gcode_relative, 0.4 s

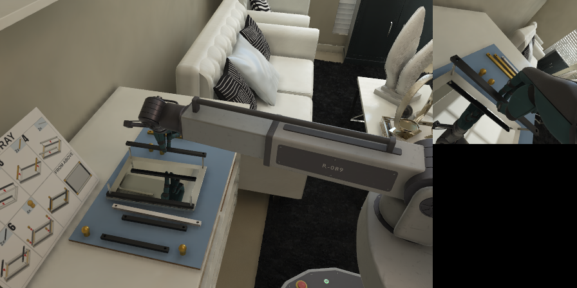R 739 -131 94, -5 2 -100, 18 -98 -3, 11, tips 15 34 122, 24 61 123, 7 59 123, -8 30 68, -17 31 61. Base. Camera 326 692 839, 22 -75 -63, -96 -29 2

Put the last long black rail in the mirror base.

G91 G1 X0.9 Y0.5 Z-4.4 A-1.0 B0.1 C0.0 S0.0
